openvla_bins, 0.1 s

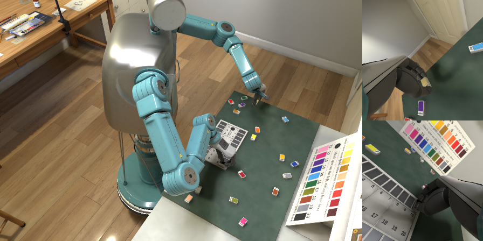R 185 173 1261, 0 66 75, 85 40 -35, 9, tips 16 37 122, 21 63 125, 4 59 122. L 379 -98 1484, -1 66 75, -57 61 -55, 28, tips 15 -25 124, 21 -68 125, 4 -68 125. Base. Camera 1102, 1 -66 -75

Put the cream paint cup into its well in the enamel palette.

128 124 123 128 128 128 97 128 128 128 128 127 128 128 129 128 128 128 128 128 128 128 35 129 126 128 128 128 128 128 128 128 128 128 128
